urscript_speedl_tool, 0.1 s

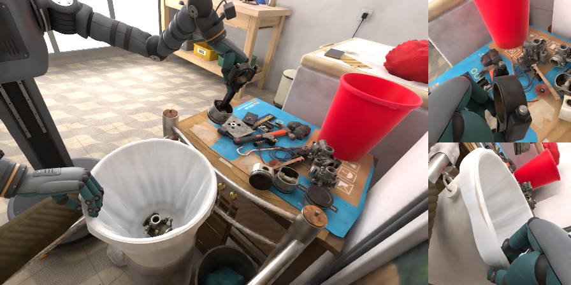R -224 429 254, 38 91 -15, 75 -21 63, 0, tips 16 37 125, 22 52 126, 4 50 125, -13 49 122, -28 50 109. L 89 253 560, 9 94 -34, -87 -9 -48, 4, tips 15 -32 124, 16 -57 125, 7 -45 63, -10 -43 56, -22 -41 51. Camera 1085, 8 64 77, 99 -12 0

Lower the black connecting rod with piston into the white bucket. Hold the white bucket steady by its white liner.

speedl(in_tool([0.000, 0.000, 0.000, 0.00, 0.00, 0.00]), a=5) # right
rq_move(255) # right
set_thumb([0.000, 0.000, 0.000]) # right
set_index([0.000, 0.000, 0.000]) # right
set_middle([0.000, 0.000, 0.000]) # right
set_ring([0.000, 0.000, 0.000]) # right
set_little([0.000, 0.000, 0.000]) # right
speedl(in_tool([0.056, 0.132, 0.035, 0.00, 0.00, 0.00]), a=5) # left
rq_move(255) # left
set_thumb([0.000, 0.000, 0.000]) # left
set_index([0.000, 0.000, 0.000]) # left
set_middle([0.000, 0.000, 0.000]) # left
set_ring([0.000, 0.000, 0.000]) # left
set_little([0.000, 0.000, 0.000]) # left
